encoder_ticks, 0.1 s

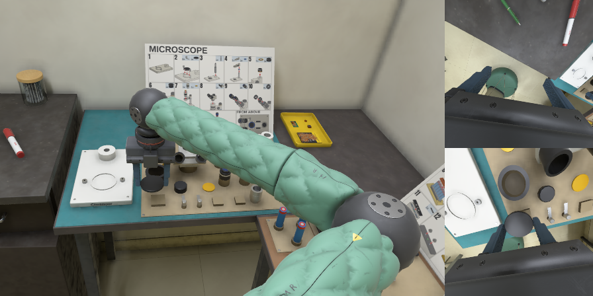R joints 89 47 -92 103 88 -87 46, 785 -218 68, 0 0 -100, 18 -98 0, 58. L joints 90 53 -71 117 -82 106 -86, 671 237 255, 0 0 -100, 50 -87 0, 110. Torso joints 564. Camera 117 -381 680, 81 0 -59, 7 -99 10
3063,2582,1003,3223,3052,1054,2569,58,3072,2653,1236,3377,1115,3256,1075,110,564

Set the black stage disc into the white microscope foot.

3067,2537,1013,3203,3059,1042,2682,52,3071,2652,1235,3376,1115,3256,1074,110,564
